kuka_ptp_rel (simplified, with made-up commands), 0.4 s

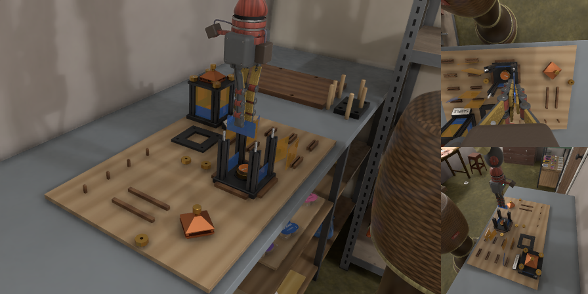R joints -35 8 36 102 0 35 -154, 429 283 193, 0 0 -100, -15 99 0, 2. Torso joints 321. Camera -21 871 546, 56 -66 -50, -74 -67 5

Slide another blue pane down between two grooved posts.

PTP_REL {A1 0.04, A2 0.80, A3 0.49, A4 -0.27, A5 0.01, A6 -0.99, A7 -0.05}
GRIP(0.0)
